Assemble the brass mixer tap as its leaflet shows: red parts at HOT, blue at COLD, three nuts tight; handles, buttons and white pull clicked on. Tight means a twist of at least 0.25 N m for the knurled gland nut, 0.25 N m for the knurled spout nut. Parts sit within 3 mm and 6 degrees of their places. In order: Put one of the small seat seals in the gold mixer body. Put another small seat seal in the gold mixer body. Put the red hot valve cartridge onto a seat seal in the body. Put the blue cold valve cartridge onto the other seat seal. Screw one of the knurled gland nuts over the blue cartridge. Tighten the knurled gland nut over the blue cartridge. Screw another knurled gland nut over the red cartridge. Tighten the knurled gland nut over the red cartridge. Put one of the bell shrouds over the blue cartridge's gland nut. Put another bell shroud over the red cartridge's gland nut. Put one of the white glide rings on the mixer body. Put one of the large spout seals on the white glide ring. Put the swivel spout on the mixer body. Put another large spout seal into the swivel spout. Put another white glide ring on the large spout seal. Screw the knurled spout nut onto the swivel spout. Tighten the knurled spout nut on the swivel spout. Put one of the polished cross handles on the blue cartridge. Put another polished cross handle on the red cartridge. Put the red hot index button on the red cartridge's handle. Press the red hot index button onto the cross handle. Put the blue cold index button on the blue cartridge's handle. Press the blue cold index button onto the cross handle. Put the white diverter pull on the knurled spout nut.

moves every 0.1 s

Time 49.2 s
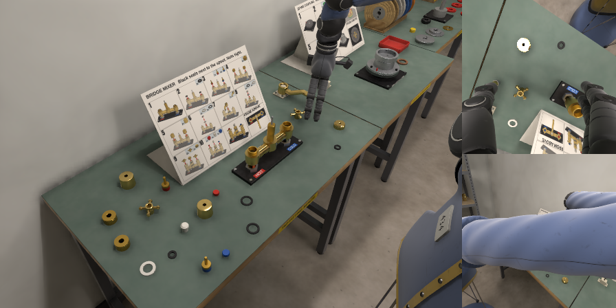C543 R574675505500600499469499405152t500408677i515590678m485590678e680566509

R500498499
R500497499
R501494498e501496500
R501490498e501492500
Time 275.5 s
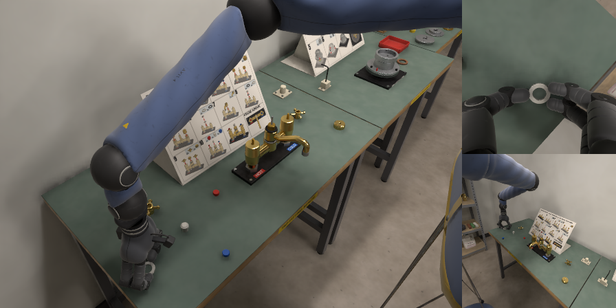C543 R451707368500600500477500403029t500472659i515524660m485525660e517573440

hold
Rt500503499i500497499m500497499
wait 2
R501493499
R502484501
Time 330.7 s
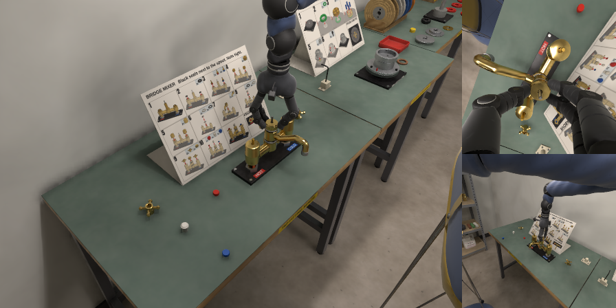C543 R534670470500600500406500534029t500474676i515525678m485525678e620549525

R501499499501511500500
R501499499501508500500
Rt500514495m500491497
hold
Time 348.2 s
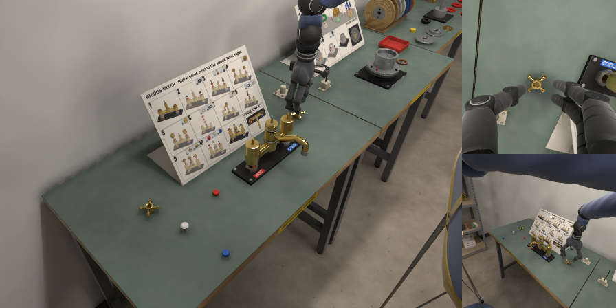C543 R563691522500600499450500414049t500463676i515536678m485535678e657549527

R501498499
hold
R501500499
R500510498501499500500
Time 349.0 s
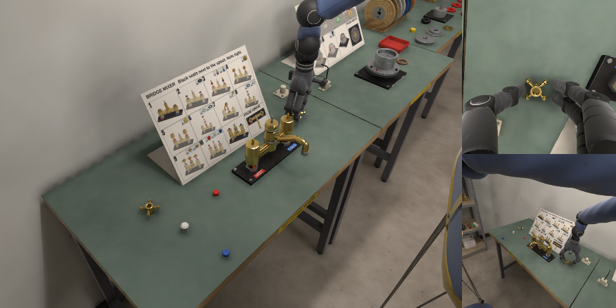C543 R563700522501600500450501413049t500463676i515536678m485535678e653553527

Re499501500
R501498498
hold
Rt500504500i500495500m500496500
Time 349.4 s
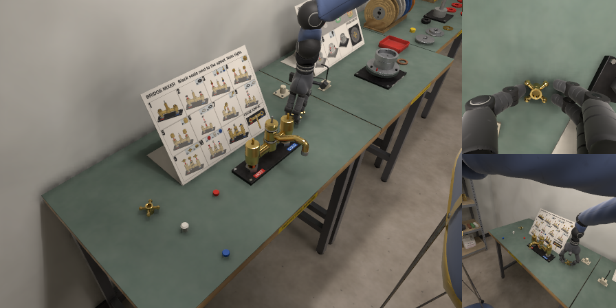C543 R564701522500600500450500413049t500463676i515536678m485535678e654552527

Rt500512500i500488500m500488500
Rt500507499i500494499m500495499
Rt500502500i500497500m500498500
Rt500501500i500498500m500498500
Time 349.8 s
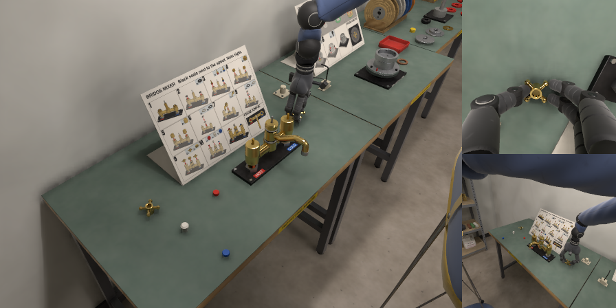C543 R563701522500600500450500413034t500471676i515528678m485528678e654552527

Rt500511497i500490498m500491498
Rt500520493i500484495m500484495
R500498499t500518494m500486496
R500497499t500516495i500487496m500488497
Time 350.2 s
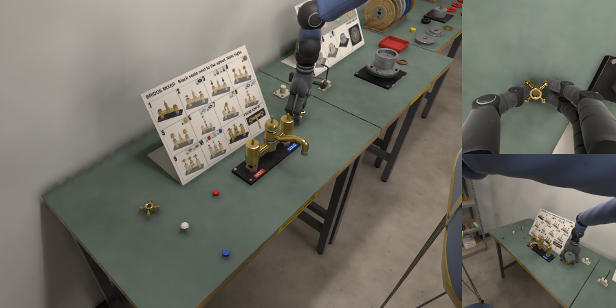C543 R564702522500600500450500413028t500474676i515525678m485525677e654552527

R500490498t500515495m500489497
R501482497t500514496i500488497
R502472493500497500500t500513496i500489497m500490497
R502464487500494500500e511489499
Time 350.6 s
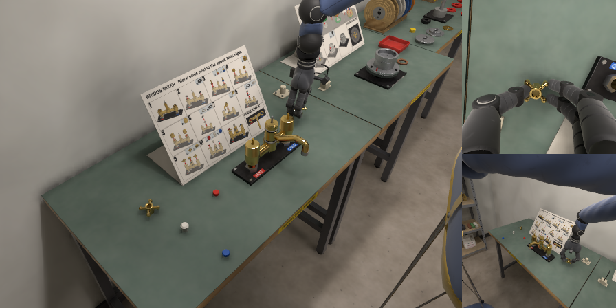C543 R564695521500600500452500412028t500474676i515525678m485525678e657550527

R502460477500490500500t500515495i500488496m500489497e510487500
R503460468500487499500e508489499
R502462461500485499500e506491500
R497463459500484500500e499487499
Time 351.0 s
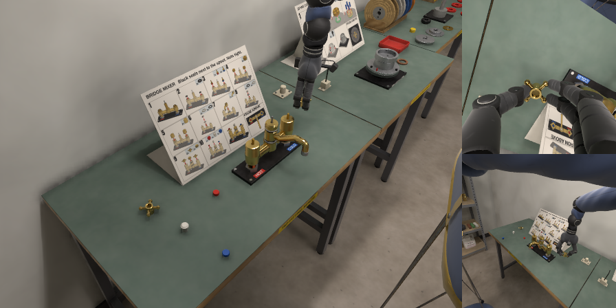C543 R565678509499600501469500405028t500474676i515525678m485525678e662545526

R493467458500483499500t500514495i500489497m500490497e490492501
R488468458499483499500e484491502
R480472460499485499500t500513496
R474476463499486499500
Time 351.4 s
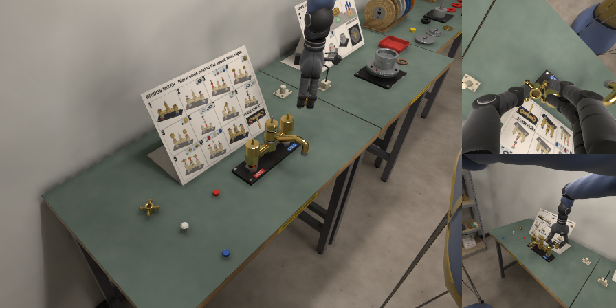C543 R560665492499600501492501400028t500474676i515525678m485525678e655540527

R473486472499490499500
R474495482500494500500i500490497e468497500
R483506490e478500500
R491511496e489504500
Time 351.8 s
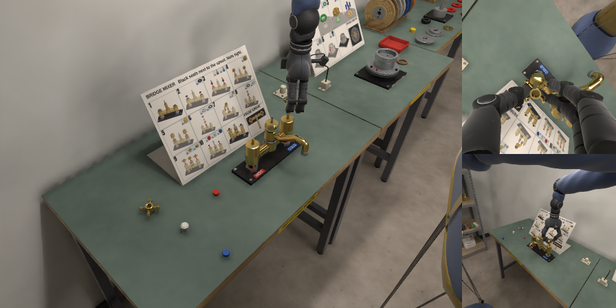C543 R550663484500600501503501400029t500474676i515525678m485525678e640539527

R497507499
hold
hold
hold
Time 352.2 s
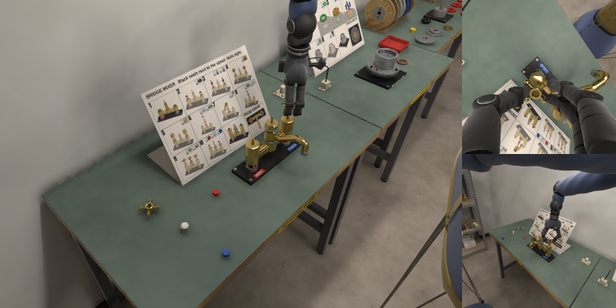C543 R549666484500600500503500400029t500474676i515525678m485525678e639539527

hold
R500499498
hold
R500499498
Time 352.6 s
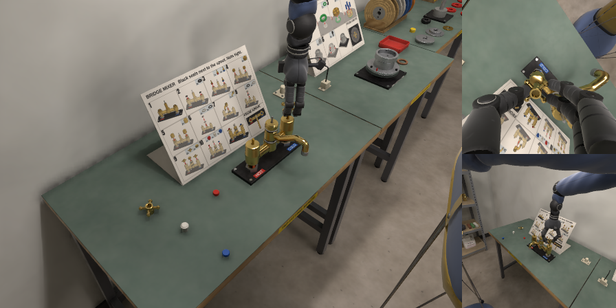C543 R549666484500600500503500400029t500474676i515525678m485525678e639539527

hold
hold
R501499498500498500500
R501501498500496500500
R501503498
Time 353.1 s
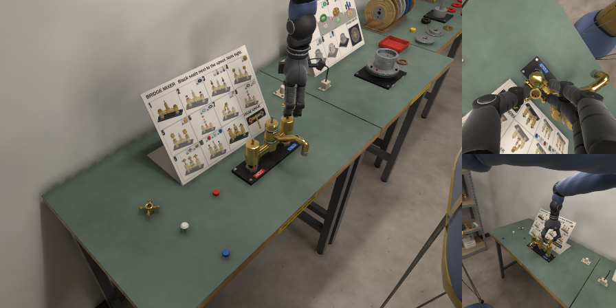C543 R549666484500600500506500400029t500474676i515525678m485525678e639540527

R501504498
R500504499
R500504499
R501506498
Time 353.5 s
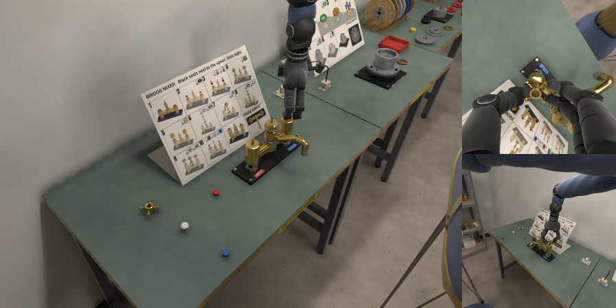C543 R549669484500600500506500400029t500474676i515525678m485525678e638541527

R501508498
R500508499m500491498
R500506499
R501504499
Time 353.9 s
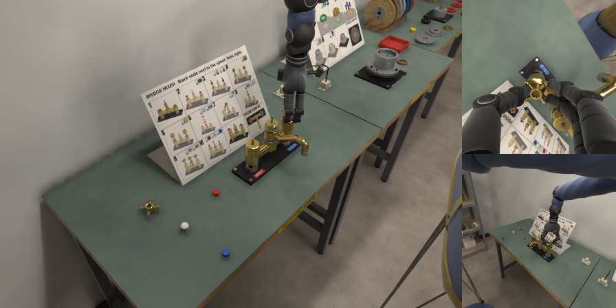C543 R549672484500600500506500400028t500474676i515525678m485525678e637542527

hold
hold
hold
R500500498
